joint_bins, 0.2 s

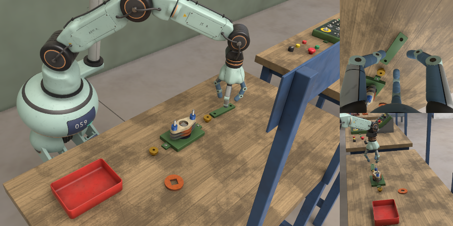R joints -31 39 64 -6 68 40, 521 316 64, 1 1 -100, 99 -14 1, 54, tips 0 -35 147, 30 17 147, -30 18 146. Torso joints 190. Base. Camera 971 -649 791, -47 63 -61, 78 62 5

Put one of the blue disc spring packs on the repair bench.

130 115 127 129 142 124 85 128 133 128 124 125 127 132 125 128 128 128 128 128
